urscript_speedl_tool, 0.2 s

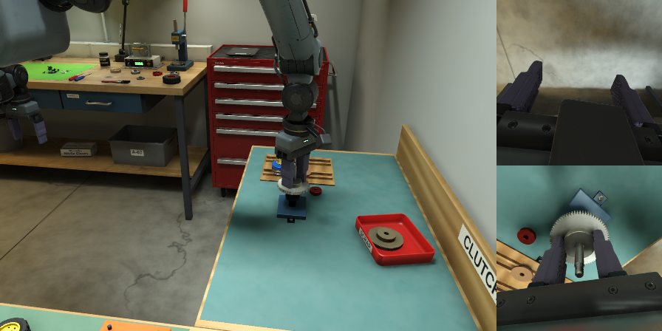R 112 435 775, 0 100 0, -74 0 -67, 38. L -734 489 1151, 0 100 0, 95 0 -30, 94. Base. Camera 522, 0 46 89, 100 0 0

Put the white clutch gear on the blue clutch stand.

speedl(in_tool([-0.003, 0.003, 0.092, 0.00, 0.00, 0.00]), a=5) # right
rq_move(180) # right
speedl(in_tool([0.000, 0.000, 0.000, 0.00, 0.00, 0.00]), a=5) # left
rq_move(0) # left
set_base([0.000, 0.000, 0.00])
